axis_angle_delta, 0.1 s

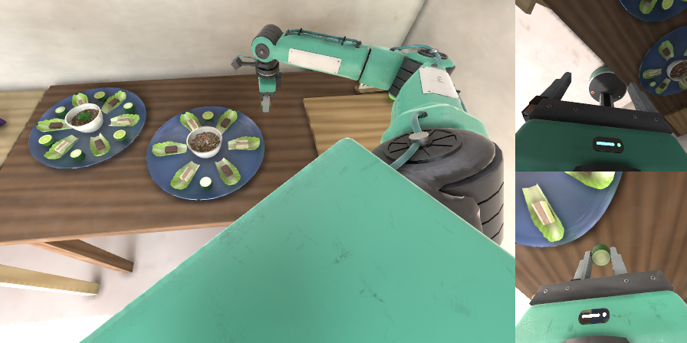R 560 -463 95, 1 0 -100, 78 -62 1, 34. L 609 202 351, 0 0 -100, 0 -100 0, 110. Head -40 58. Camera 108 -46 642, 40 -34 -85, -64 -77 0

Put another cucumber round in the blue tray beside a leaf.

right position: 1.6 6.3 -0.5; rotation: 0.59 0.10 -0.80 1.2; gripper: 3.3
left position: 0.0 0.0 0.0; rotation: -0.97 0.02 0.22 0.1
